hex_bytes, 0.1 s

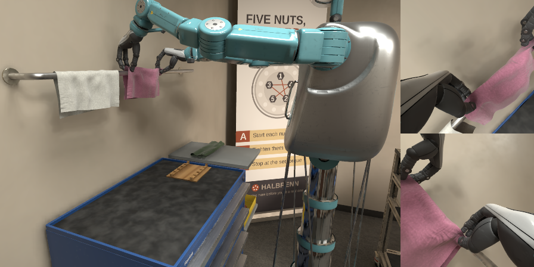R -177 5 1188, -65 72 25, -67 -69 25, 9, tips 16 34 124, 21 58 126, 4 58 126. L -265 1 1014, -6 100 3, 88 7 -48, 6, tips 16 -37 124, 21 -57 126, 4 -57 125. Base. Camera 1439, 0 24 97, 100 1 0

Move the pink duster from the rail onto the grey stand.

8047FE7FA800800800FFE8027DB8108058158018008008008058027F9800800800FEA8028168097FE7F4806800800800800800800
